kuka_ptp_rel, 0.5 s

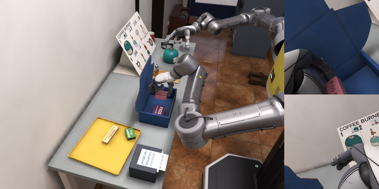R joints 5 80 -13 130 65 -24 85, 573 -304 259, 18 85 -50, 98 -21 0, 104, tips 9 -10 133, 26 112 135, 6 113 135, -11 43 71. L joints 63 26 -71 112 31 -96 89, 602 -40 119, -1 0 -100, -100 3 1, 55, tips 13 -15 134, 25 -86 135, 7 -86 135, -12 -47 60. Torso joints 720. Base. Camera 480 853 875, 19 -74 -65, -97 -24 0

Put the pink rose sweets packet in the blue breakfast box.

R: PTP_REL {A1 0.10, A2 -0.14, A3 0.00, A4 0.10, A5 -0.27, A6 -0.24, A7 0.20}
L: PTP_REL {A1 2.00, A2 -6.52, A3 -0.49, A4 -5.59, A5 -0.18, A6 -0.89, A7 0.87}
L: GRIP(40.5)
